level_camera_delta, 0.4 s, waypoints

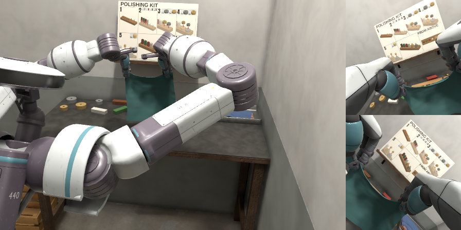R -15 477 1474, 15 94 31, -9 -30 95, 0, tips 20 49 154, 32 62 155, 6 62 155. L -200 479 1470, 17 94 30, 9 29 -95, 0, tips 18 -49 154, 25 -66 155, 6 -62 153. Base. Camera 1582, 1 43 91, 100 -3 0

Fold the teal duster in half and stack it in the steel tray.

R548500491498495499500t504524492i497484493m500493496 L549499484499495498501t506476491i503520492m500505497 B500500500
